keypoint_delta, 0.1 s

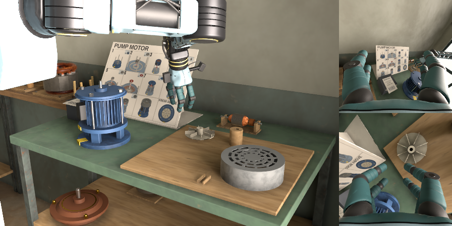R 34 352 1151, 7 96 26, 39 21 -89, 34, tips 18 -25 131, 19 25 131, -19 25 131, -19 -25 131. L -515 68 1336, 93 7 35, 36 -31 -88, 112, tips 19 66 131, 19 -66 131, -19 -66 131, -19 66 131. Base. Camera 472, 0 32 95, 100 1 0

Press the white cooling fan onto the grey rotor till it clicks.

R524508505483512472503500471i500500500m500500500r500500500 L500500500500500500500500500 B500500500
